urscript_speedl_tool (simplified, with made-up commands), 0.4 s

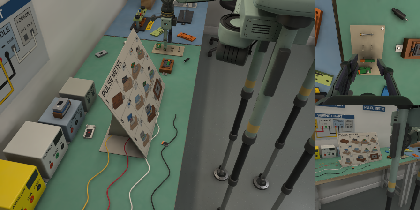R 54 739 1296, 0 100 -1, -20 -1 -98, 51. Base. Camera 1550, 1 68 73, 100 -1 0

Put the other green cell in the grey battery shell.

speedl(in_tool([-0.001, 0.000, 0.031, 0.02, 0.00, 0.00]), a=5)
rq_move(146)
set_base([0.000, 0.000, 0.000])
